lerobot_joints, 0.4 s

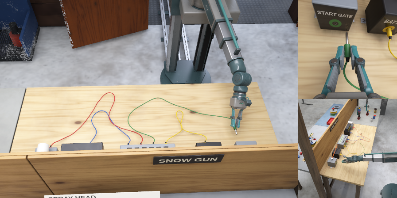R joints -9 79 95 94 153 34 19, 850 65 85, 75 -14 -65, 1 -97 22, 12. Torso joints 671. Base. Camera 1583 -430 1328, -59 4 -81, 5 100 2
{"j1.pos": -8.8, "j2.pos": 78.7, "j3.pos": 95.2, "j4.pos": 94.3, "j5.pos": 152.7, "j6.pos": 33.8, "j7.pos": 19.1, "grip.pos": 13, "t1.pos": 670.8, "forward.pos": 0.0, "left.pos": 0.0, "turn_left.pos": 0.0}

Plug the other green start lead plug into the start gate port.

{"j1.pos": -9.2, "j2.pos": 79.1, "j3.pos": 98.5, "j4.pos": 97.6, "j5.pos": 153.9, "j6.pos": 35.8, "j7.pos": 19.2, "grip.pos": 0, "t1.pos": 670.8, "forward.pos": 0.1, "left.pos": 0.0, "turn_left.pos": 0.0}
